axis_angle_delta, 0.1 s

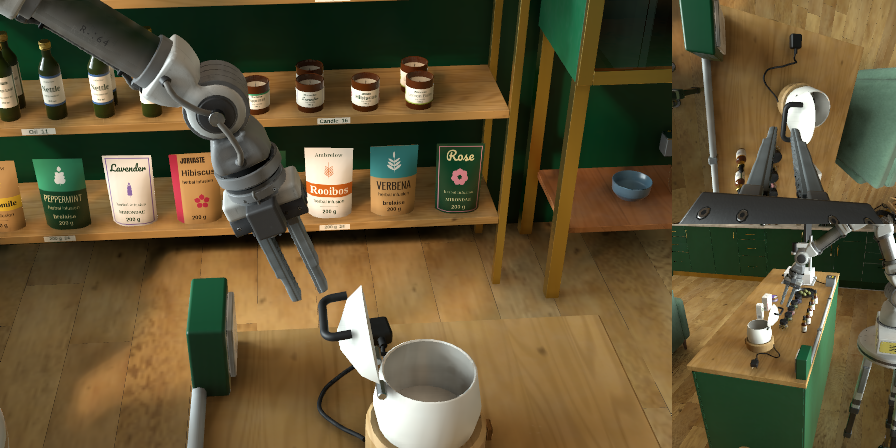R 527 50 266, 34 0 -94, 94 0 34, 19. Camera 507 -811 910, 5 83 -55, 100 -7 -1

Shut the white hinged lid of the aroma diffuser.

position: 0.4 0.0 -0.9; rotation: 0.59 -0.37 -0.72 0.7
